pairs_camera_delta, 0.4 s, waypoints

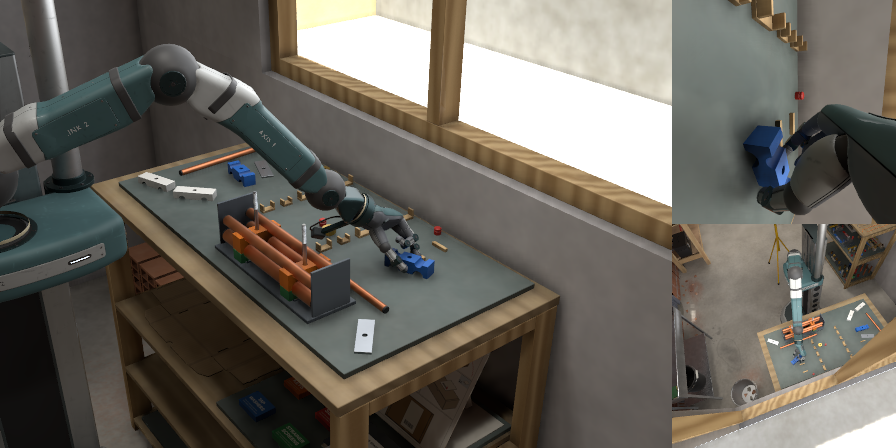R 145 69 1597, 55 83 6, 53 -40 74, 27, tips 15 18 124, 15 75 125, 6 43 74. Base. Camera 853, -1 -88 -47

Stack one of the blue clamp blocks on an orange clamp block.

position x=+0 y=-3 z=+2 rotation rx=+0.9 ry=+0.0 rz=+2.1 thumb thumb_x=+0 thumb_y=+0 thumb_z=+0 index index_x=+0 index_y=+1 index_z=+1 middle middle_x=+0 middle_y=+0 middle_z=+0 | base forward=+0 left=+0 turn_left=+0.0
